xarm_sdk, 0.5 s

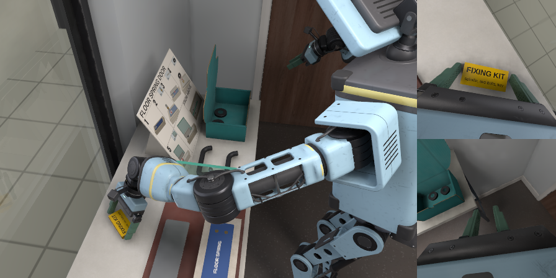R 488 -270 175, 66 23 -71, 33 -94 0, 30. L 489 650 17, 8 52 -85, 99 -17 -1, 108. Base. Camera -137 918 972, 49 -53 -69, -73 -68 0
right.set_servo_cartesian([487.7, -270.3, 175.4, 179.6, -44.6, 19.5])
right.set_gripper_position(233)
left.set_servo_cartesian([488.7, 649.5, 16.5, -179.3, -31.7, 79.8])
left.set_gripper_position(838)
base.move(0.0, 0.0, 0.0)

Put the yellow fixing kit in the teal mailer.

right.set_servo_cartesian([490.8, -267.9, 180.0, 179.6, -44.7, 18.5])
left.set_servo_cartesian([488.1, 644.5, 26.6, -179.5, -31.9, 80.1])
left.set_gripper_position(640)
base.move(0.0, -0.1, 0.0)
